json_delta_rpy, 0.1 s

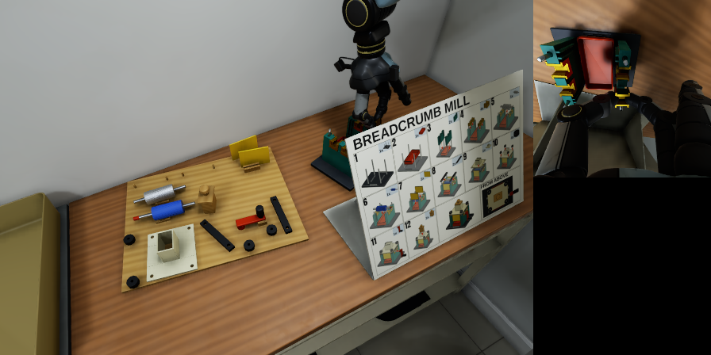R 695 -204 136, -17 -12 -98, 28 -96 7, 10, tips 0 -18 175, 30 105 172, 0 15 177, -30 106 172. Base. Camera 220 311 653, 62 -25 -74, -45 -89 -8

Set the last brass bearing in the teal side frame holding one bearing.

{"arm": {"position": {"x": 0.7, "y": 0.5, "z": -1.5}, "grip": 0.00}}
